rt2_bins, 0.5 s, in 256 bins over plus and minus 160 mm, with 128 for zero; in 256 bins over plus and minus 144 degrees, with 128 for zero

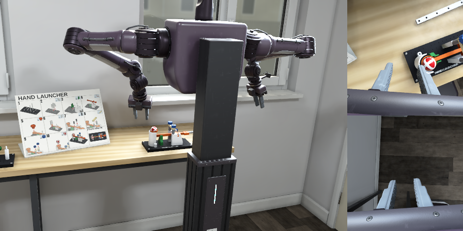R 337 -509 214, 5 -37 -93, -99 -12 0, 31. L 391 146 169, 36 -18 -92, -43 -90 1, 44. Base. Camera -1234 597 709, 89 -34 -30, -34 -94 5

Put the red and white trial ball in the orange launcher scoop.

0 128 128 128 128 128 128 182 145 216 130 129 129 134 152 128 128 128
